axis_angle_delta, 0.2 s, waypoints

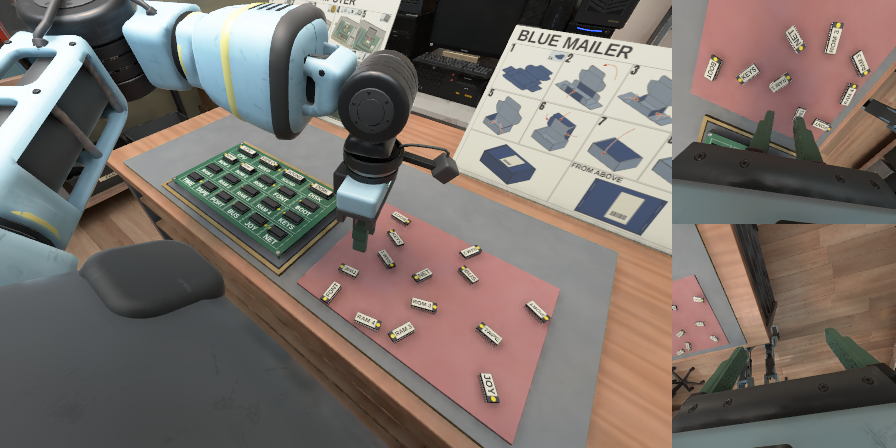R 436 -317 283, 0 0 -100, 0 -100 0, 110. L 442 201 80, 0 0 -100, -96 -28 0, 28. Base. Head 39 46. Camera 190 51 410, 53 44 -73, 63 -77 0

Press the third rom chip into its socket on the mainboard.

right position: 0.0 0.0 0.0
left position: -0.5 -5.8 -0.6; rotation: 0.02 -0.02 1.00 2.9
head: -0.1 0.0
